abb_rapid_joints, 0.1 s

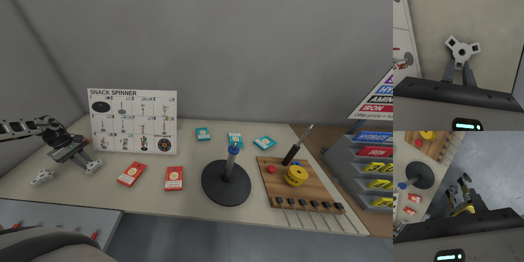R joints 122 60 -78 126 -51 111 105, 272 -220 372, 0 0 -100, -50 -87 0, 51. L joints 73 88 -108 63 -58 67 -125, 285 607 19, 1 -26 -97, -100 -4 0, 19. Torso joints 443. Base. Head 20 40. Camera 120 29 506, 72 26 -64, 34 -94 0
T_ROB_R: MoveAbsJ [122.3,60.3,-78.3,126.0,-51.4,110.7,104.5], vmax, fine, tool0;
T_ROB_R: g_MoveTo 51.4;
T_ROB_L: MoveAbsJ [73.3,88.5,-107.9,63.1,-58.4,67.0,-124.6], vmax, fine, tool0;
T_ROB_L: g_MoveTo 18.8;
Set_torso [443.0];
Set_base [0.0,0.0,0.0];
Set_head [19.9,40.1];

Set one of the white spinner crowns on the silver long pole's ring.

T_ROB_R: MoveAbsJ [122.3,60.4,-78.3,126.0,-51.4,110.8,104.4], vmax, fine, tool0;
T_ROB_L: MoveAbsJ [75.5,91.7,-105.0,70.8,-63.7,68.6,-117.9], vmax, fine, tool0;
T_ROB_L: g_MoveTo 0.0;
Set_base [0.1,0.1,0.0];
